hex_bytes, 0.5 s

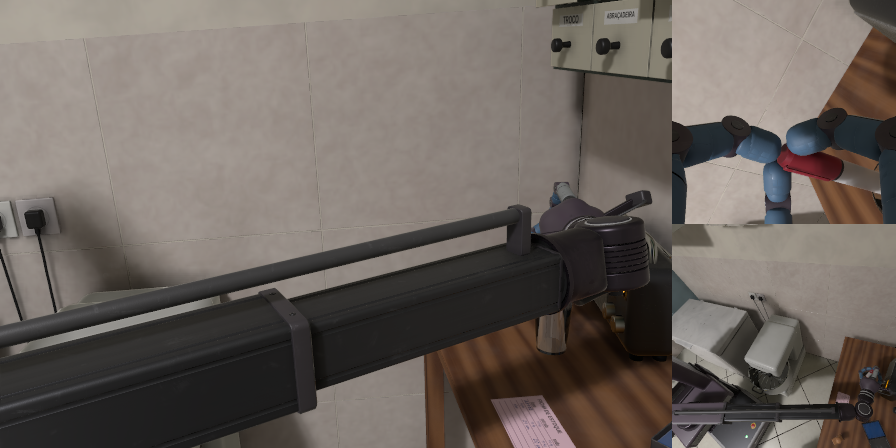R 304 285 839, 9 18 98, -4 98 -17, 11, tips 0 -11 128, 13 3 129, -15 4 130. Camera 488, -2 30 95, 100 7 0

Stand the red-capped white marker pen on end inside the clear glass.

80EA988797D78017FFFF6800800800800800800800800800
